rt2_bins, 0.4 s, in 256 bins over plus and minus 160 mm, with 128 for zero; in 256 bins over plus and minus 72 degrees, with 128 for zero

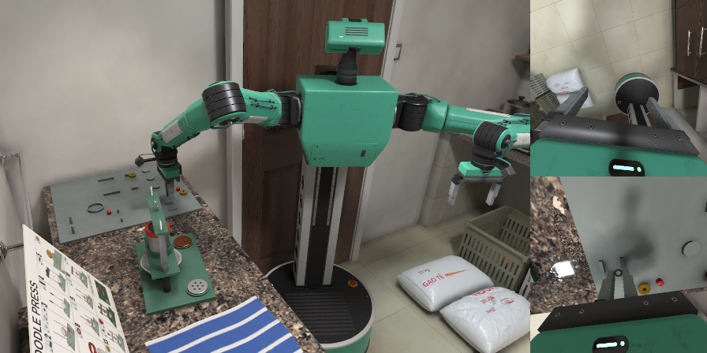R 177 -621 56, -1 0 -100, -90 -44 1, 15. L 448 316 188, 0 0 -100, 0 -100 0, 110. Base. Camera 1448 -392 814, -88 7 -47, 7 100 3

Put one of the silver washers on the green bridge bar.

0 175 159 171 128 128 125 226 128 128 128 128 128 128 0 128 128 128
